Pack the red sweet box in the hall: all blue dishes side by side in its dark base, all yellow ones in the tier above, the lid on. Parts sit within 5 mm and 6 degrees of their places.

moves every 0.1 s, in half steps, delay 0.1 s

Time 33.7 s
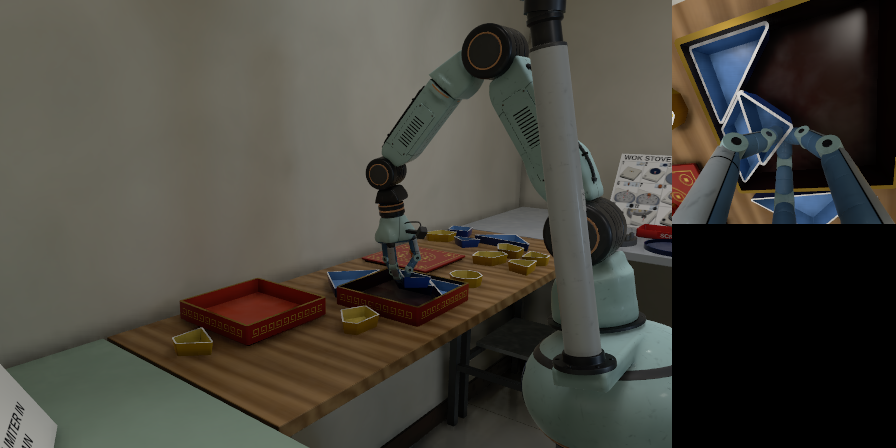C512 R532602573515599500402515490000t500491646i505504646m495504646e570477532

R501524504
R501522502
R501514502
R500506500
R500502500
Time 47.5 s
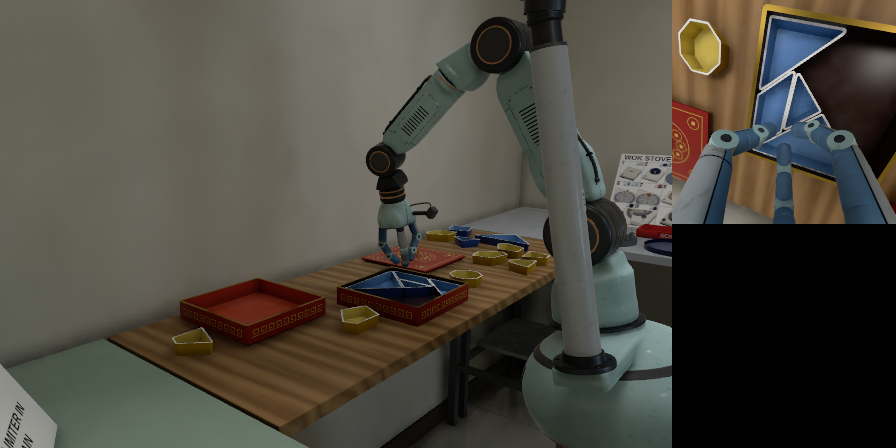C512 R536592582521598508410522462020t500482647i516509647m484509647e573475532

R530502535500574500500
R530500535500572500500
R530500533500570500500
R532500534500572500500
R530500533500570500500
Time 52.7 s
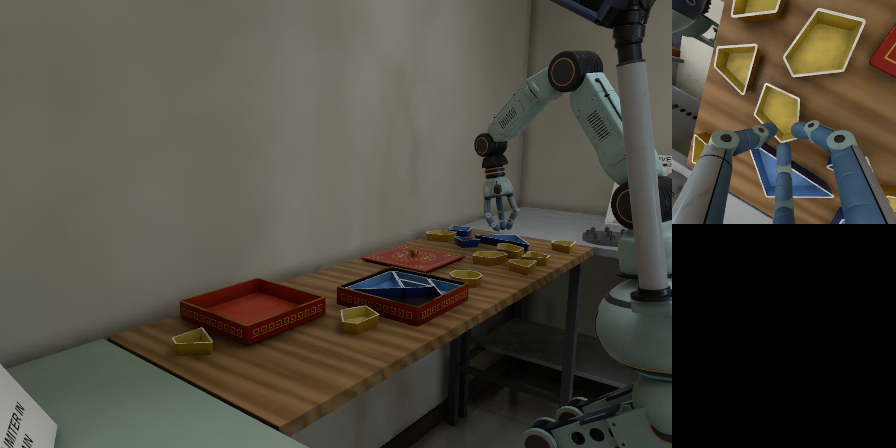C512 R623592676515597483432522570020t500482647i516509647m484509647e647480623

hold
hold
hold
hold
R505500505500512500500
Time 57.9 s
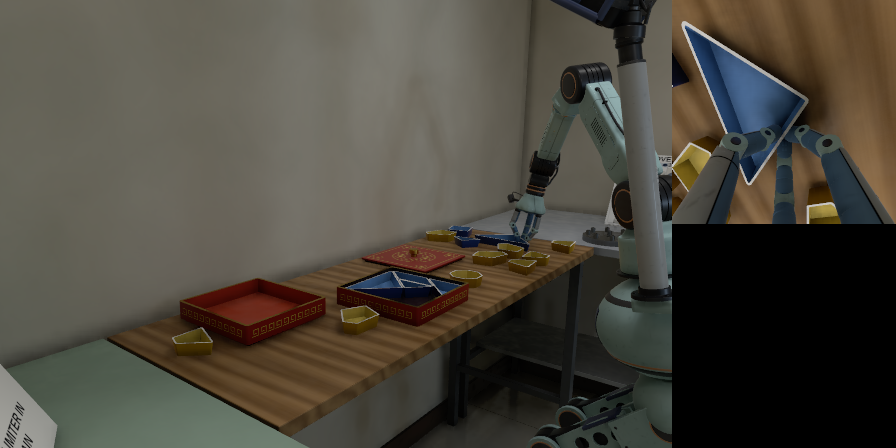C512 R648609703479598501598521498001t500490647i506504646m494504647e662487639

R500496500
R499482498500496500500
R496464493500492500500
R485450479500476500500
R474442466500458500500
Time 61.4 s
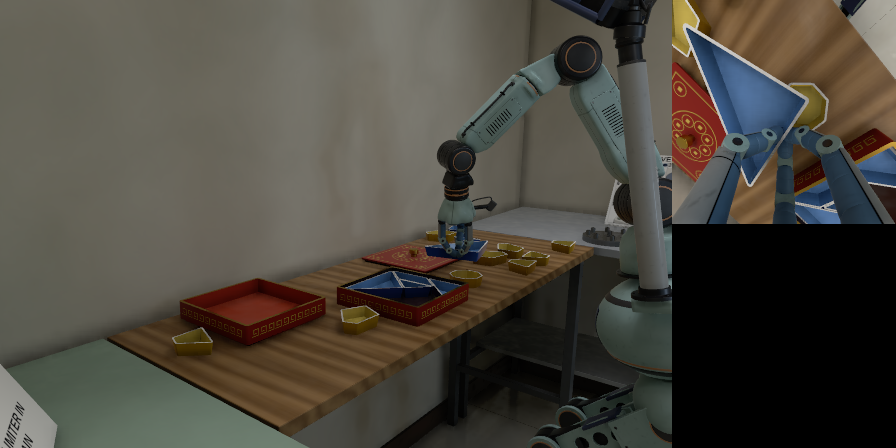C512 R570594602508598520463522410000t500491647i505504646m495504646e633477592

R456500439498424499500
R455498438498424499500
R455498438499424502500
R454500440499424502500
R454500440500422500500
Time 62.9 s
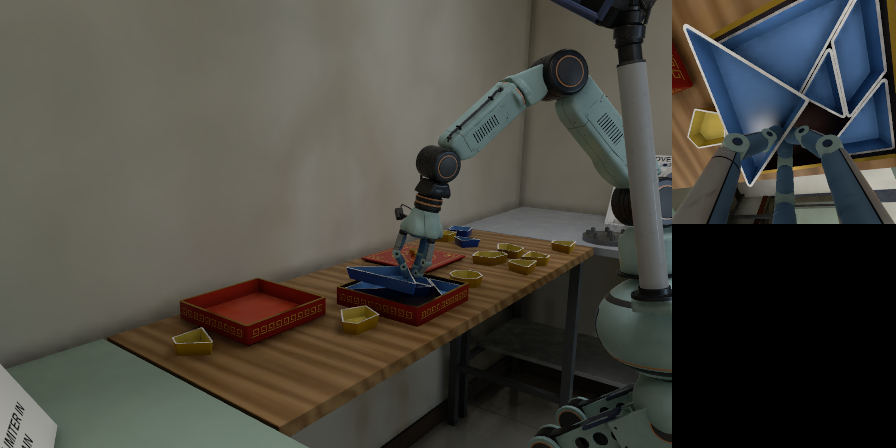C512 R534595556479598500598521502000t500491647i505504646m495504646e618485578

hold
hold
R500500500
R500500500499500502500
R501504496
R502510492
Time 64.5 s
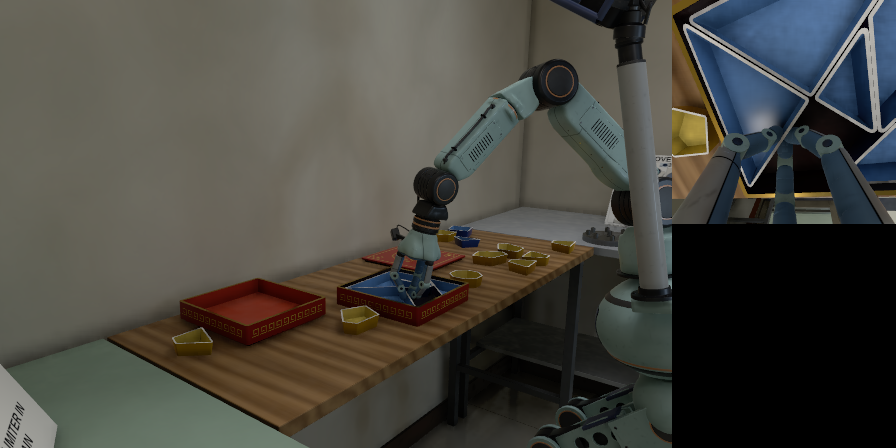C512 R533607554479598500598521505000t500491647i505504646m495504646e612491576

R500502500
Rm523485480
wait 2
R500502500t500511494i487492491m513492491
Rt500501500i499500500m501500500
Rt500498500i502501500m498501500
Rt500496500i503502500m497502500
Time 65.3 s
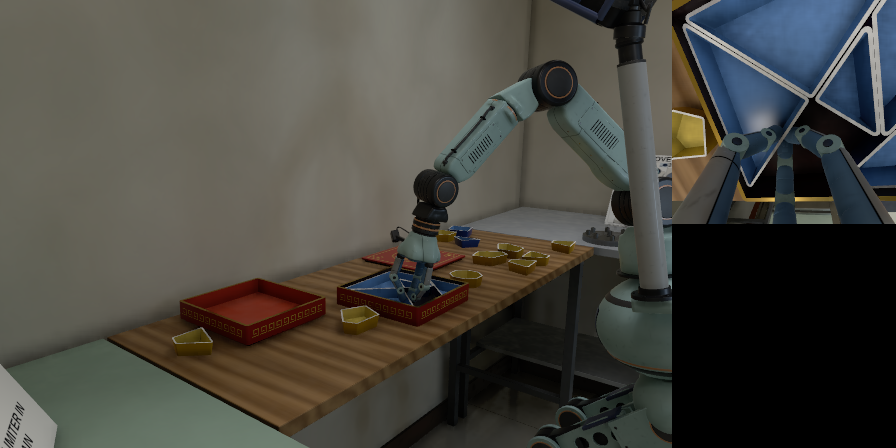C512 R533607554478598500597522505003t500489647i507505646m494506647e612491576

Rt500491499i507504499m492504499
Rt500491499i507503500m492503500
Rt500495500i506502501
Rt500499500i504501501m496501501
Rt500501500
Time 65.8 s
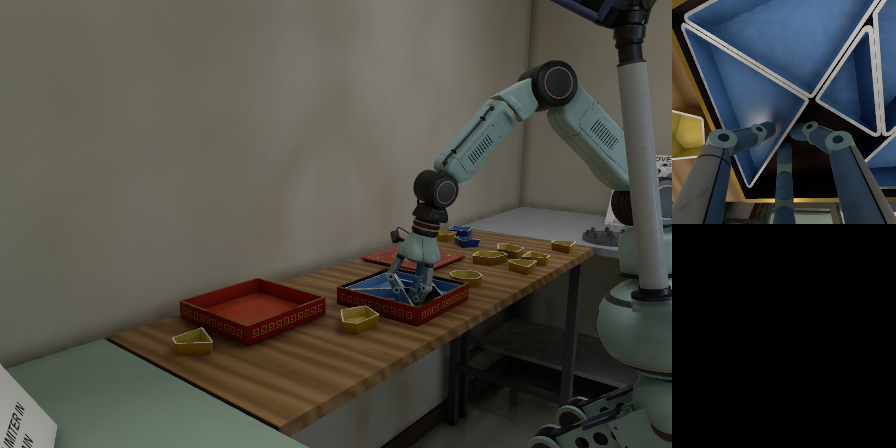C512 R533608554478598500598522505020t500481647i515509646m485509646e612492576

R504500501t500501500
R506494500t500501500
R504484499
R502472501
R500464500
R506462516501510498500
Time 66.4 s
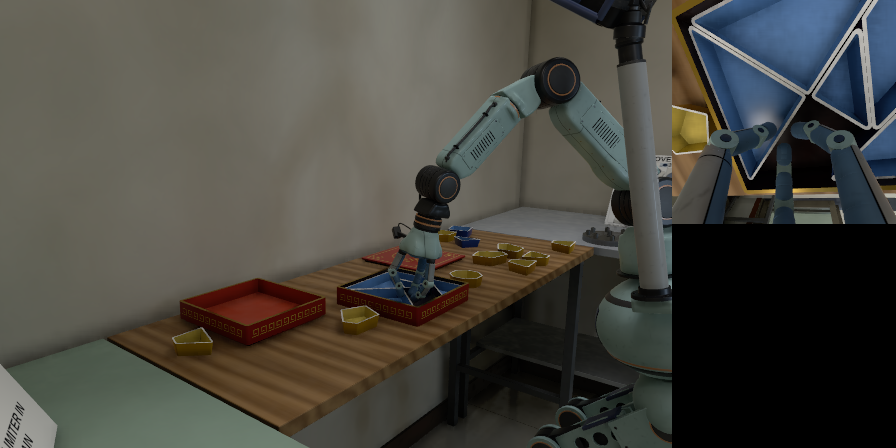C512 R534603554478598500597522505020t500482647i515509647m485509647e615489576

R520466549502528499500
R533478579502546499500
R539492600505558497500
R543500609505564497500
R546500614505568495500
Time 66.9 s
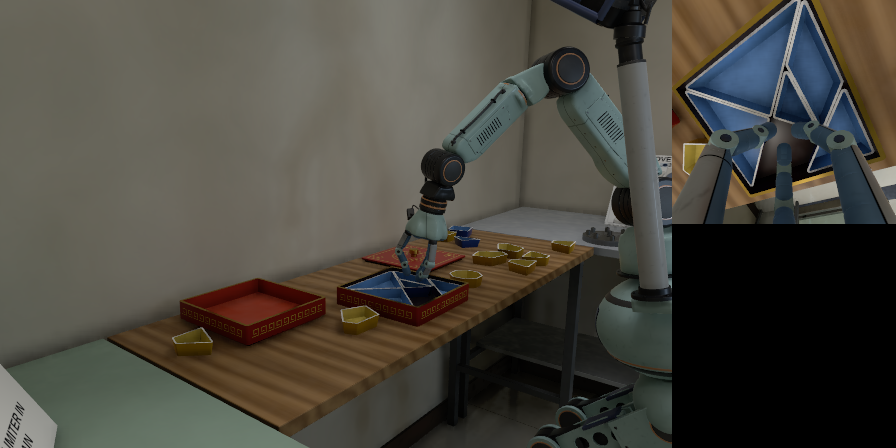C512 R540597570481598508595521475020t500482647i515509647m485509647e621483582

R547500616505570495500
R545502616503570495500
R544500613503568495500
R545500616504568493500
R547500616502568492500
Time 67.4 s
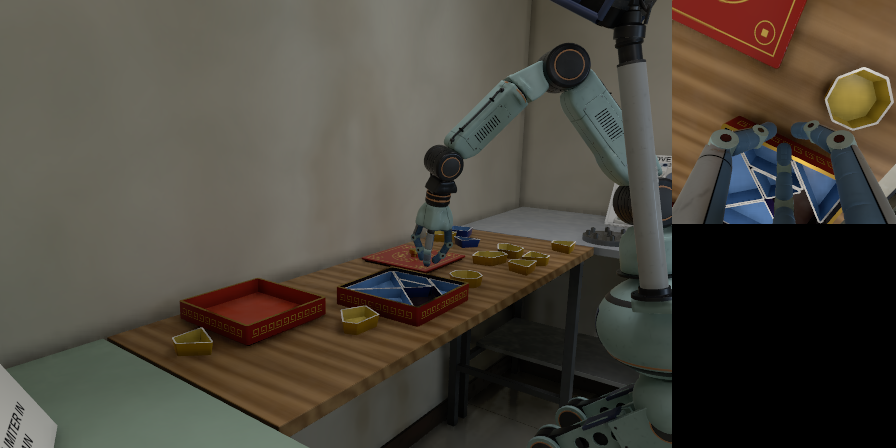C512 R555597605496598520556519420020t500482647i515509647m485509647e626481593

R545502616502568492500
R545500618502570492500
R545500618502570494500
R545502618500568494500
R545502616498566493500
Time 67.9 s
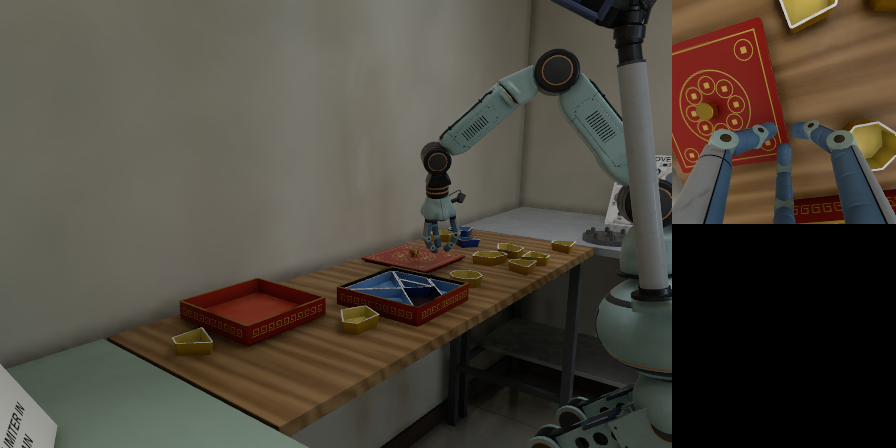C512 R568597636514598516497517402020t500482647i515509647m485509647e626484606

R545500618498568493500
R545500616499568496500
R545500616499566496500
R545500616497566495500
R544500615497566497500
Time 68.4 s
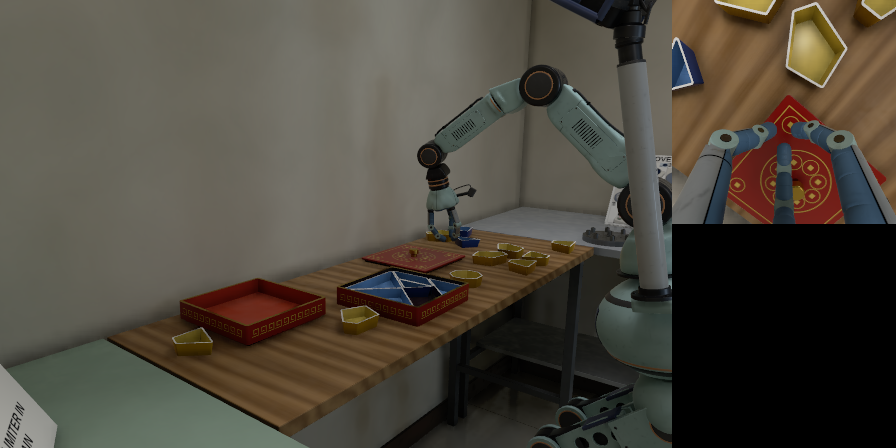C512 R581597668525597500439516422020t500482647i515509647m485509647e626493623

R547502618497566497500
R544502607496560499500
R538502591496552499500
R530504572498542499500
R521506551500528500500
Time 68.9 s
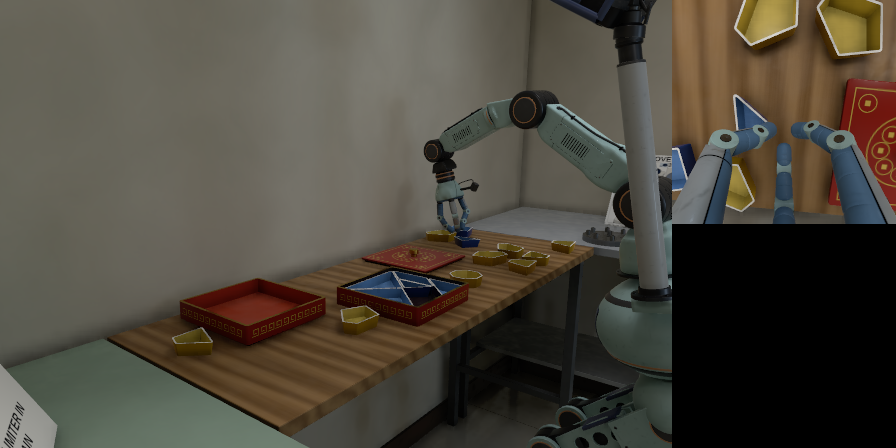C512 R592597694522596483408514464020t500482647i515509647m485509647e628506639

R511504528500516500500
R503504511
hold
R500500500500500500500
hold
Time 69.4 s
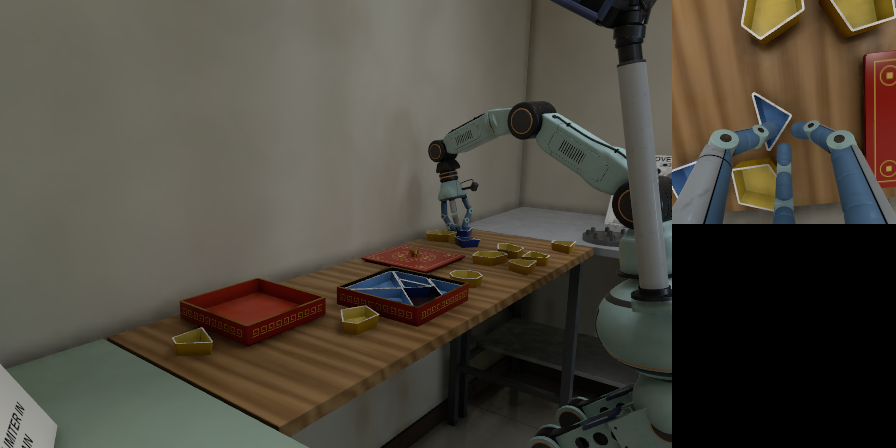C512 R595598702519596479404514478020t500482647i515509647m485509647e630511645

hold
R498508499
R498516499
R498524499
R498530499
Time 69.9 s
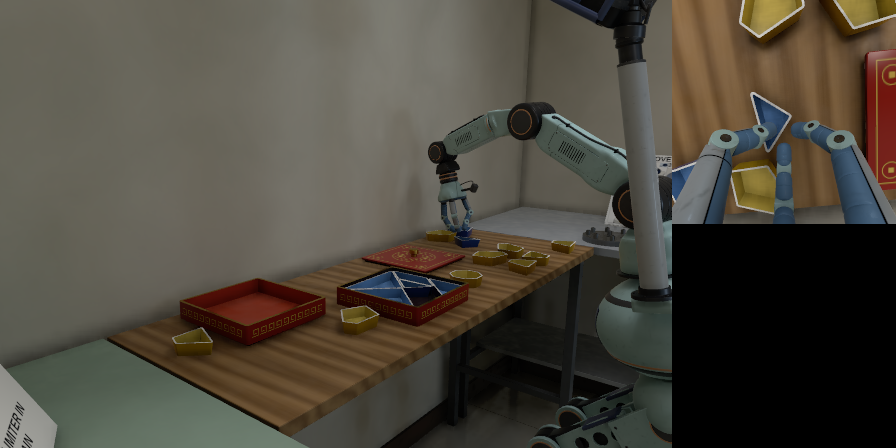C512 R595600702519596479404514478020t500482647i515509647m485509647e629513646

R498532499
R500532500
R500526500
R500516500
R501508498
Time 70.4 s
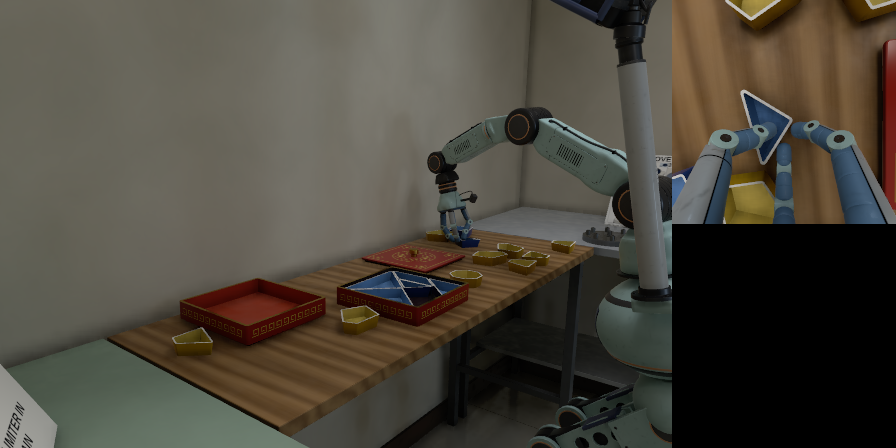C512 R595608702519596479404514478020t500482647i515509647m485509647e628516647

hold
hold
Rt500505500i496497500m504497500
hold
Rt500505500i496497500m505497500
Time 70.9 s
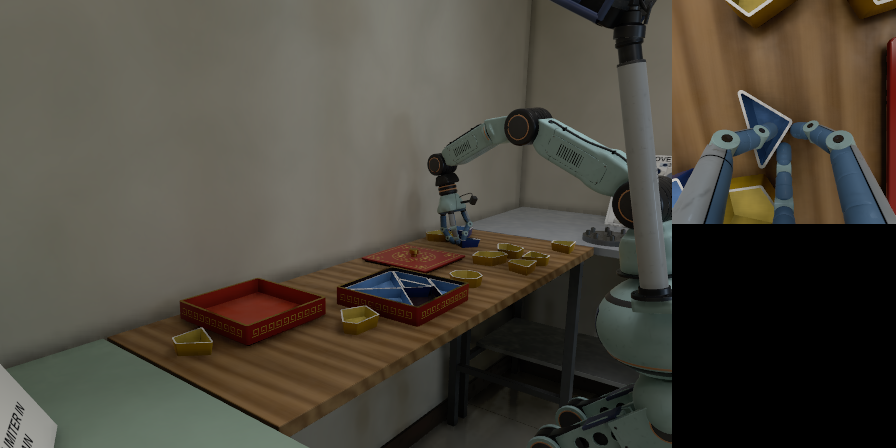C512 R595609701519596479404514478014t500485647i513507647m487507647e628516647

Rt500505500i495498500m505497500
Rt500505500i495498500m505497500
Rt500505500i495497500m505497500
Rt500500499i495497499m501500499
Rt500502499i498498499m503498499
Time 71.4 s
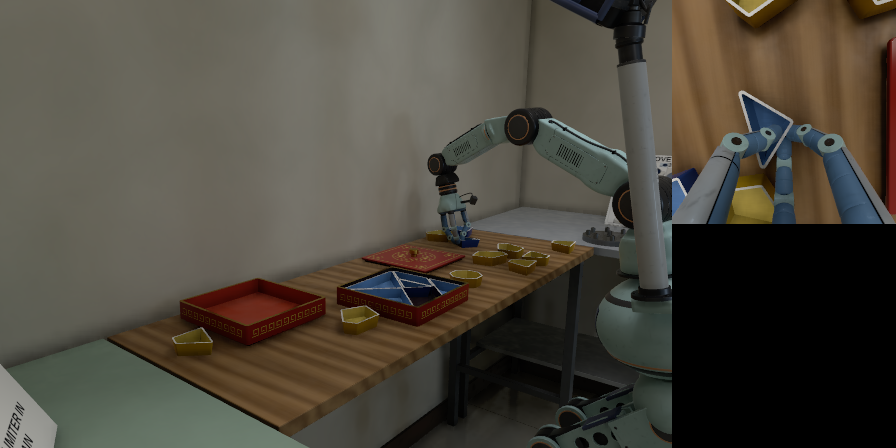C512 R595609701519596479404514478004t500489648i508505648m492505648e628516647

Rt500511495i489493493m512493493
Rt500519490i481488486m520487486
Rt500523486i475485479m525484479
R500496500
R498484493500502500500i476485480
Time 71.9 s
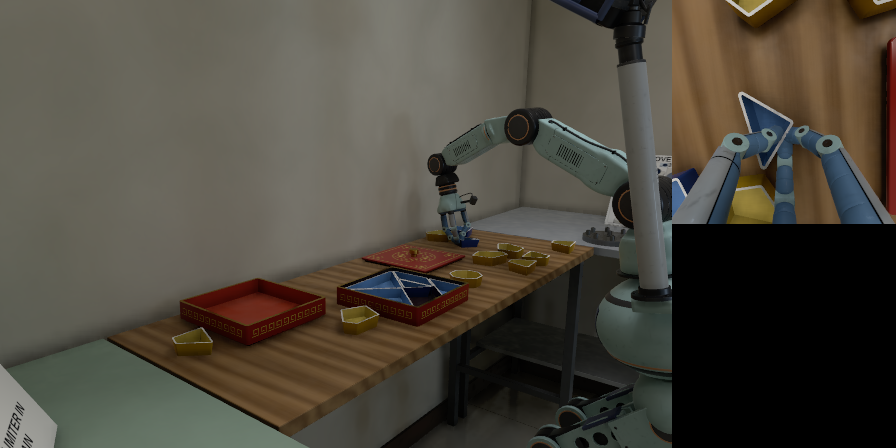C512 R595609701519596479404514478000t500491646i505504646m495504646e628516647

R493468481500506500500m525485480
R483460454500516500500
R475458425500524500500
R466464402500530500500
R463472391500536500500
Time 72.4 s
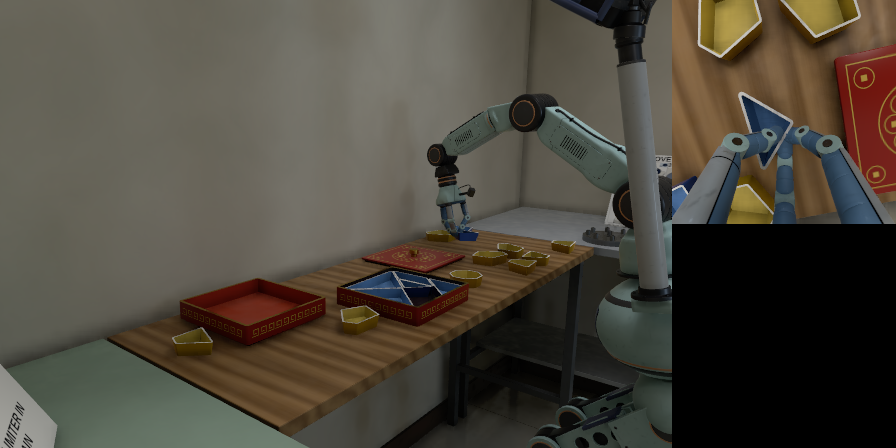C512 R589599686515596477401514495000t500491646i505504646m495504646e629503637

R460480386500538500500
R459484383498538501500
R461490384498538501500
R461492384498538499500
R461494384498538499500
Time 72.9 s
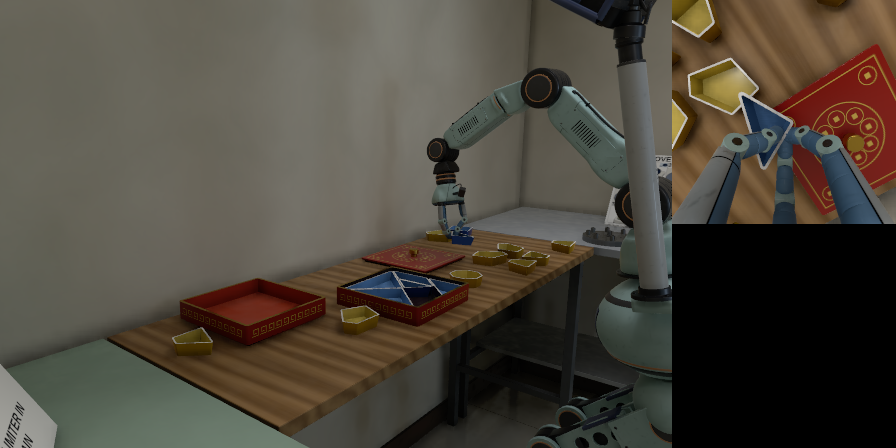C512 R579595657507596474405514527000t500491646i505504646m495504646e630491624

R461496384498538499500
R459498383499540502500
R458500385499538502500
R459500383498538499500
R459500383498538499500
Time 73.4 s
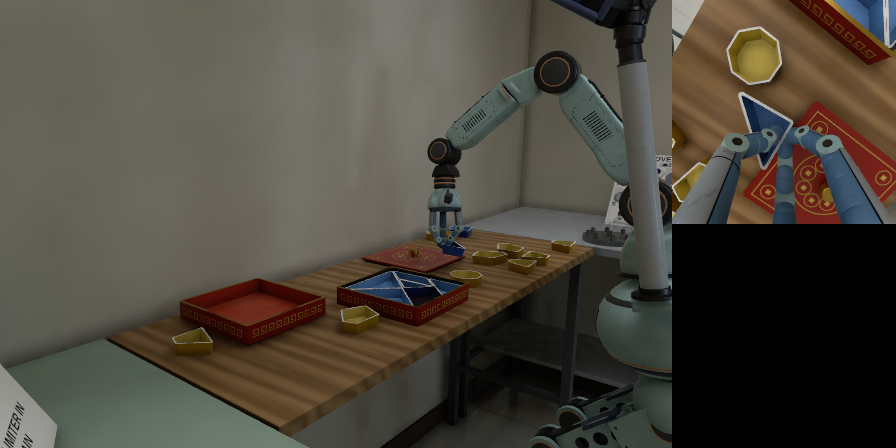C512 R566595622497596473423514562000t500491646i505504646m495504646e631482608

R459500383498538501500
R461500384499538502500
R459498383499538502500
R457500383498538501500
R459500383498538501500
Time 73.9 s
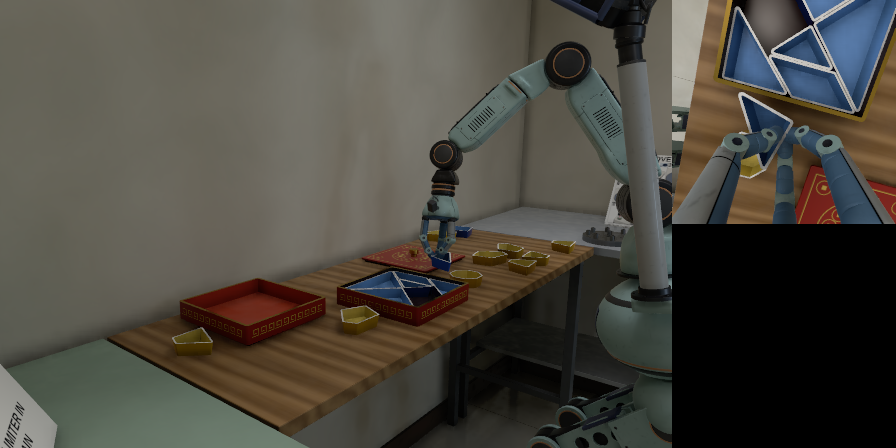C512 R555594590487596476450514585000t500491646i505504646m495504646e630479597

R458500385498538501500
R459500383498538501500
R458500385500536500500
R464500397500534500500
R468502417498528501500
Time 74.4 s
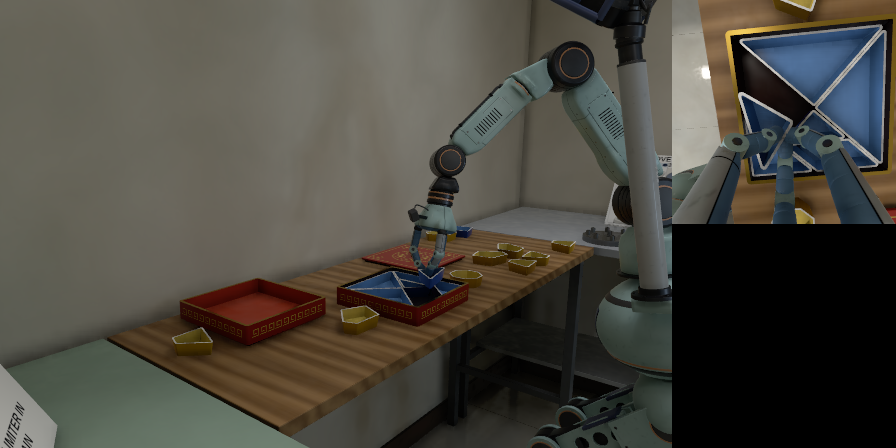C512 R544595560480596483481514597000t500491646i505504646m495504646e625481585

R477504438498520501500
R486506459499512502500
R493502480499506502500
R498500493
hold
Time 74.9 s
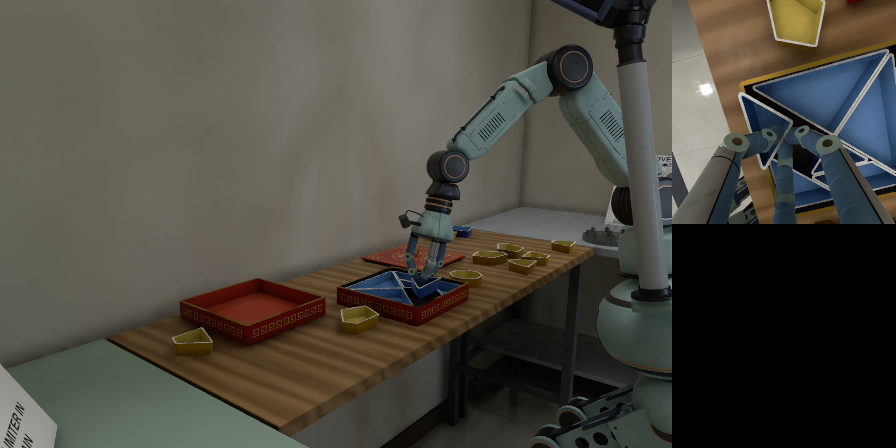C512 R540595550478596484492514599000t500491646i505504646m495504646e622483580

hold
R499504502498500499500
R499506502496502499500
R500510500496502499500
R500514500
R500520500
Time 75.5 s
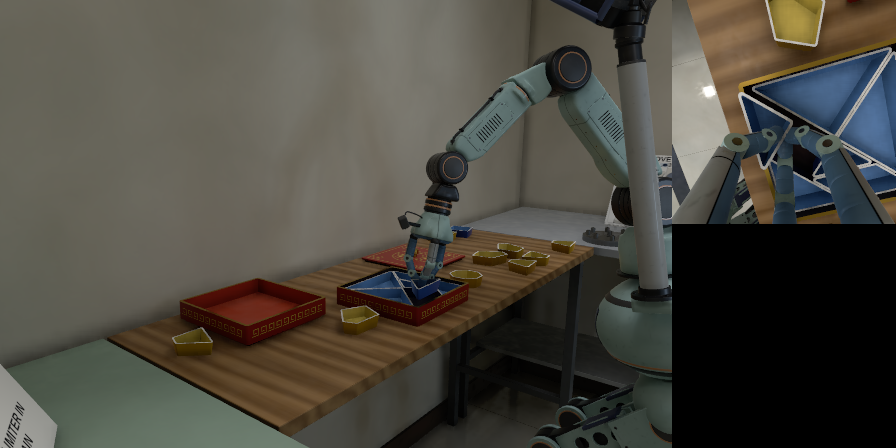C512 R540597550478596482493517598000t500491646i505504646m495504646e620484580

R500524500
R499528498
R499528496
R497526495
R497520495
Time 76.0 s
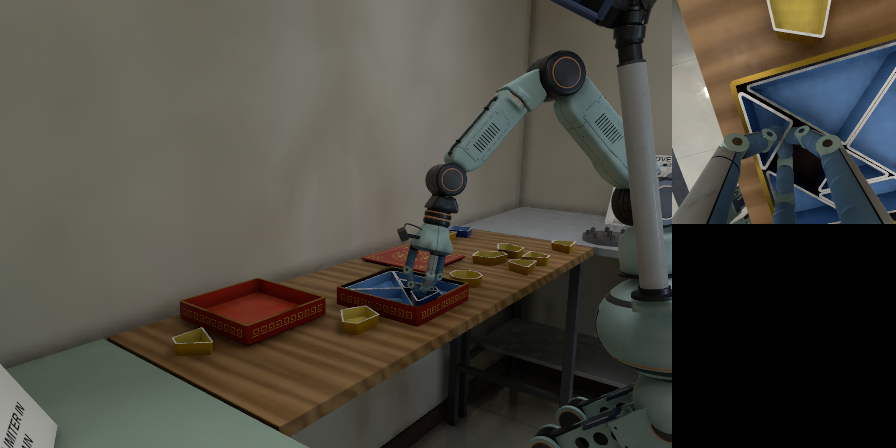C512 R540604550478596482493517598000t500491646i505504646m495504646e617486580

R499512498
R501506498
R500504500
hold
R500500500
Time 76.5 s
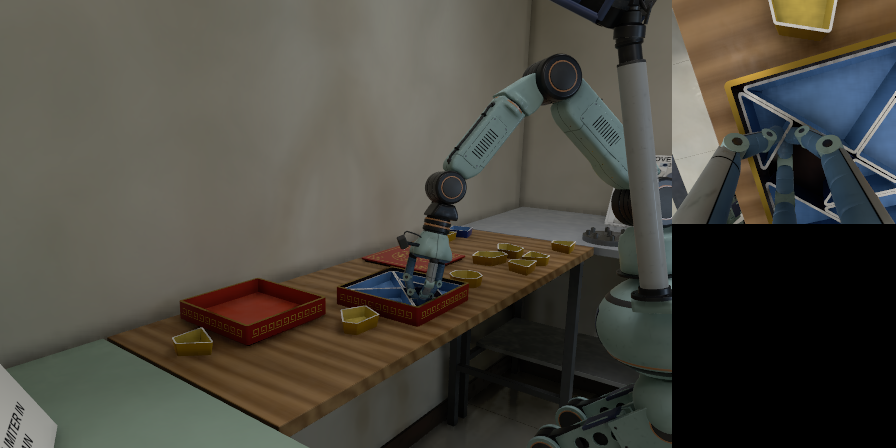C512 R539607549478596482493517598000t500491646i505504646m495504646e615488579

hold
Rt500516491i481488486m519488486
Rt500506497i493496496m507496496
Rt500499500i501500500m499500500
Rt500497500i503501500m497501500
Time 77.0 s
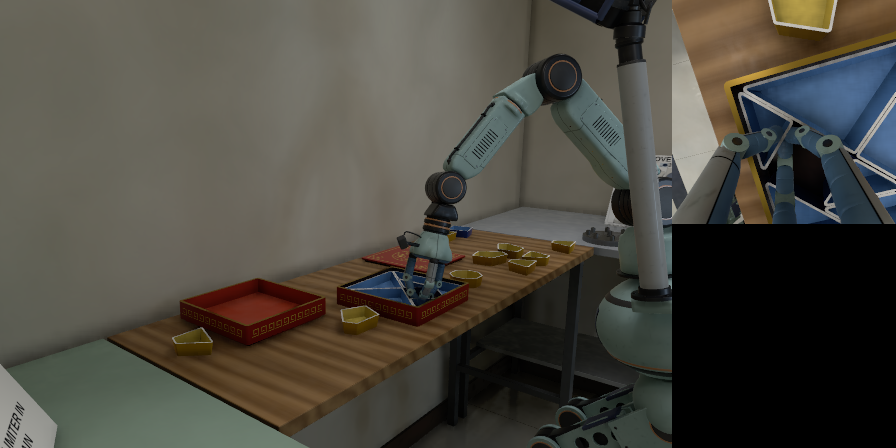C512 R539607549478596482493517598001t500490647i506505646m494505646e615488579

Rt500495500i504502500m496502500
Rt500494499i505502500m494503500
Ri505502500m494502500
Rt500499500
hold
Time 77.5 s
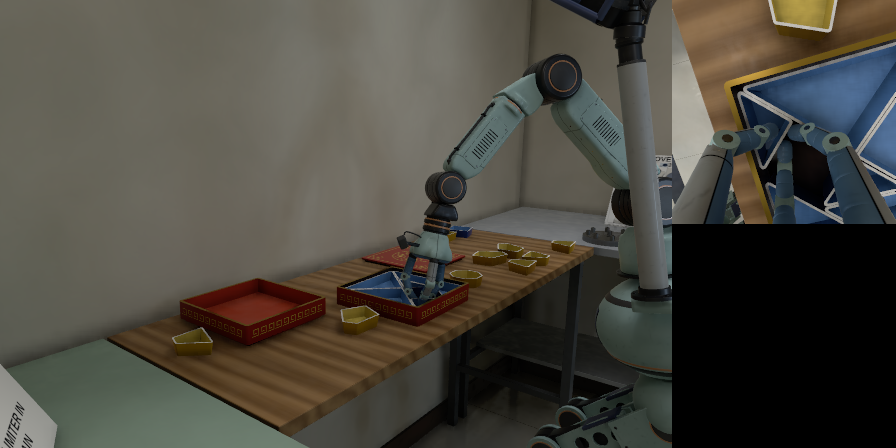C512 R539607549478596482493517598015t500484646i512508646m487508646e615488579

R502500501
R504498501i502500501
R502488501
R502476501i501500500
R500464500
R500452500
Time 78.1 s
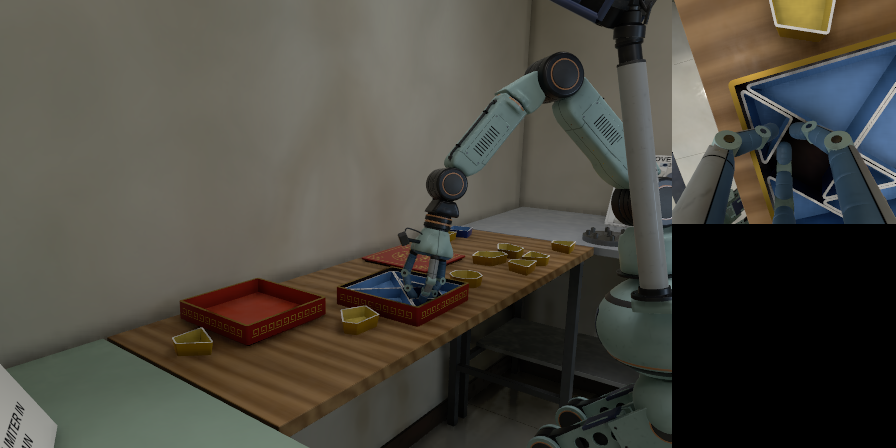C512 R540603549478596482493517598015t500484647i514508647m487508646e618485580

R500448500
R501454502t500498500i502501500m498501500
R508472517500504500500
R513490535501512498500t500498500
R525500561499520498500
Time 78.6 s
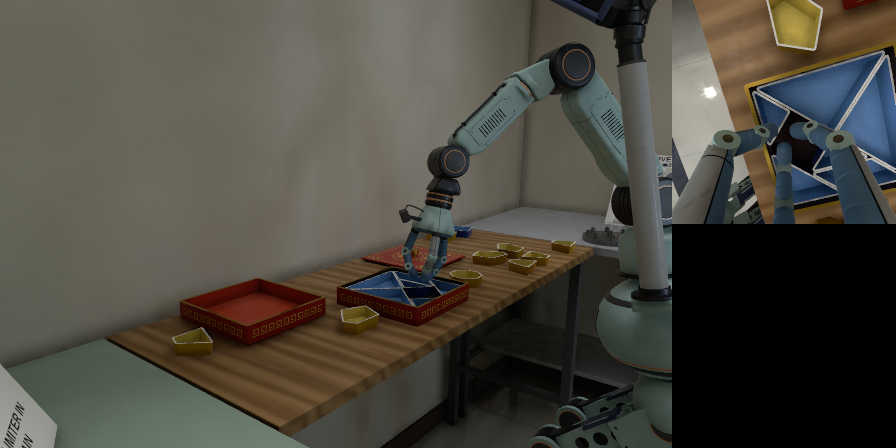C512 R541592552477596483496517599019t500483647i515508646m485509646e624481582

R533500584499526498500
R539500600499532496500
R543502609502536494500
R545502611502536494500
R545500611499536496500
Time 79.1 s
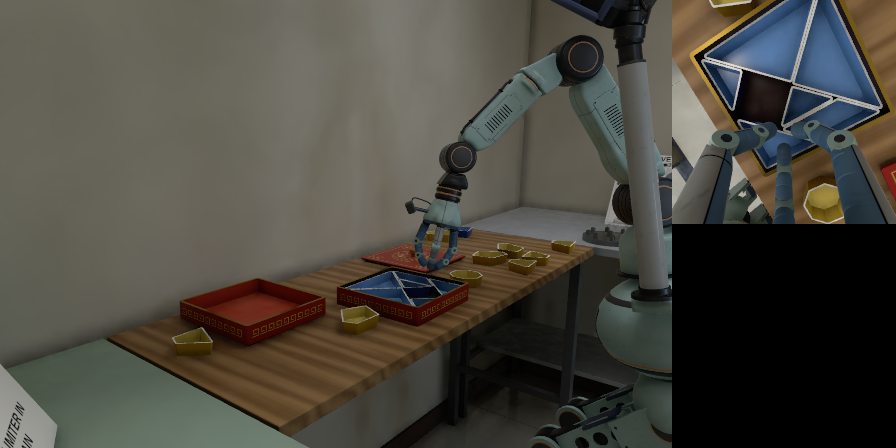C512 R551592577476597489524517596020t500482647i516509646m485509646e634476591

R544500613499536496500
R544500613501536496500
R544500613499536496500
R543500611499534496500
R544502613500536494500
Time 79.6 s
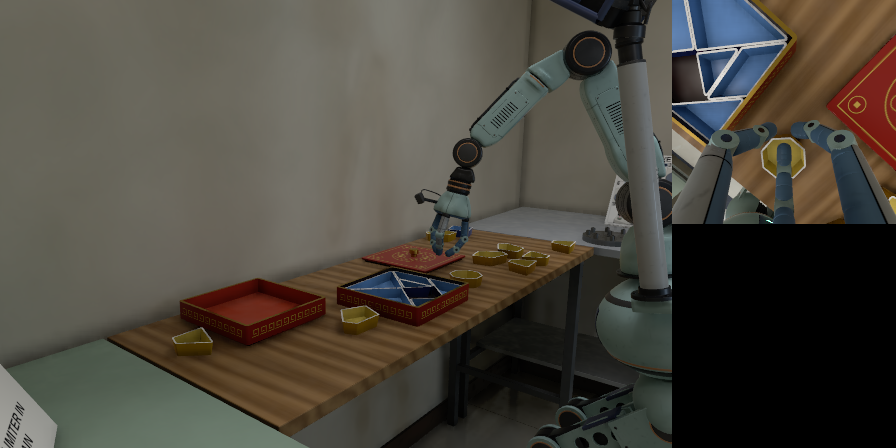C512 R564592609476597494555518581020t500482647i516509646m485509646e643473598

R544502613500536494500
R543500611499536496500
R544500613499536498500
R544500613499536498500
R542500613499536496500
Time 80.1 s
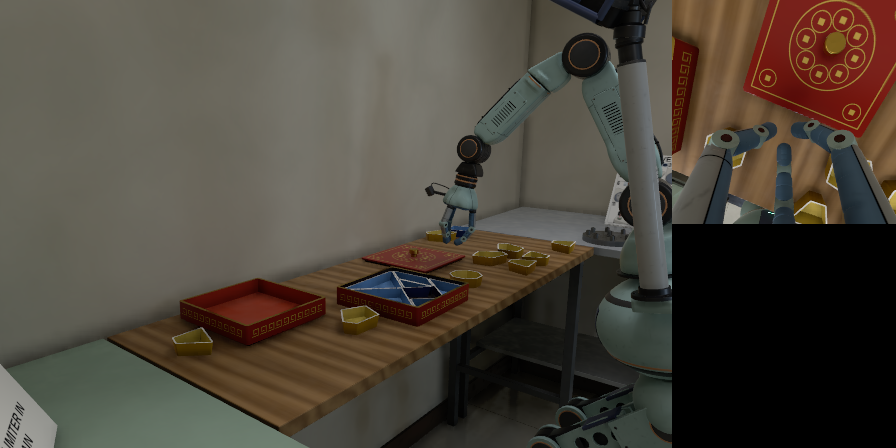C512 R576592640478598499580518558020t500482647i516509646m485509646e645474605

R542502615499536496500
R544502615499536498500
R544500615497536497500
R544500615497538497500
R544502615499536498500
